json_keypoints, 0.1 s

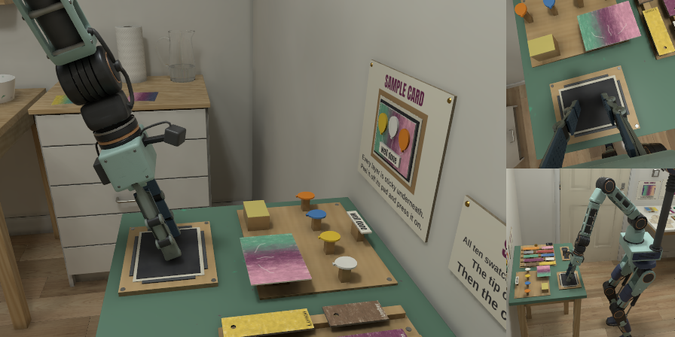R 508 145 35, 31 0 -95, 4 -100 1, 50. Camera 564 -470 428, 12 90 -41, 99 -13 1
{"arm": {"points": [470.6, 144.3, 148.7, 506.5, 179.5, 34.3, 509.2, 109.6, 35.0]}}

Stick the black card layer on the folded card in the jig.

{"arm": {"points": [461.6, 142.6, 146.1, 505.5, 178.4, 34.7, 507.8, 108.4, 35.1]}}
